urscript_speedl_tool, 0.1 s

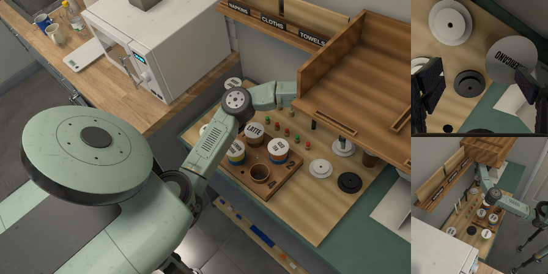R 318 996 625, 9 100 -4, 95 -10 -30, 92. Base. Camera 1128, -17 79 58, 98 21 0

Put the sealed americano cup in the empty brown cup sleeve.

speedl(in_tool([0.010, 0.121, 0.003, 0.24, 0.01, -0.01]), a=5)
rq_move(59)
set_base([0.000, 0.000, 0.00])
